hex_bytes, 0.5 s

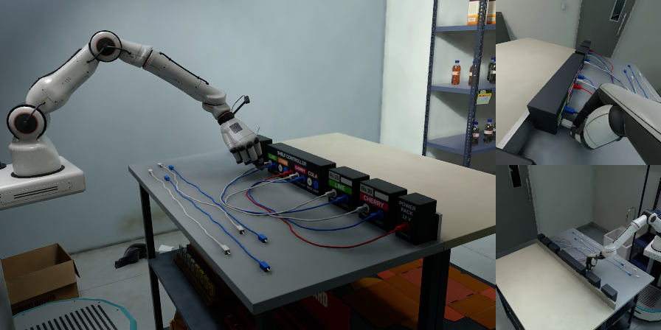R 23 452 1551, 34 92 18, 37 4 -93, 0, tips 21 55 176, 23 75 178, 9 61 93, -14 58 83, -30 58 75. Base. Camera 492, -1 28 96, 100 4 0

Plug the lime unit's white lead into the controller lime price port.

8697E87F2800800800FFF80080080080080080080181B7F08068157F17FD8067EC800800800
